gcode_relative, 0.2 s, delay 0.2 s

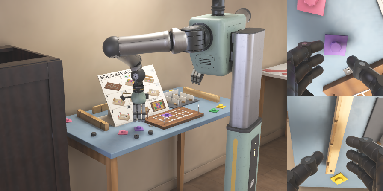R 419 -572 945, 12 5 -99, 2 100 5, 35, tips 0 -27 145, 23 25 146, 0 25 146, -23 25 146. L 407 166 909, 0 -1 -100, 62 -78 1, 35, tips 0 27 145, 23 -25 147, 0 -25 147, -23 -26 147. Base. Camera -744 1868 1638, 53 -80 -28, -84 -55 -1

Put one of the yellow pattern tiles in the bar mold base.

T1 G91 G1 X13.7 Y-9.1 Z-1.5 A2.4 B-4.7 C-1.0 S35.5
T2 G91 G1 X0.0 Y0.0 Z0.0 A0.0 B0.0 C0.0 S35.2
